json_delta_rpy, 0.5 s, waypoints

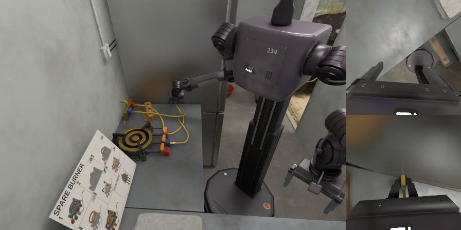R 65 -628 35, -22 -43 -88, -88 47 0, 20. L 348 346 299, 0 0 -100, 0 -100 0, 110. Base. Camera 861 354 915, -48 -62 -62, -76 65 -5

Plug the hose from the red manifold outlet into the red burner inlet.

{"right": {"position": {"x": 96.9, "y": 151.6, "z": 87.4}, "rotation": {"roll": 0.0, "pitch": -0.1, "yaw": 7.7}, "grip": 0.00}, "left": {"position": {"x": 0.4, "y": 1.3, "z": -0.5}}, "base": {"forward": 0.1, "left": -0.1, "turn_left": 0.0}}
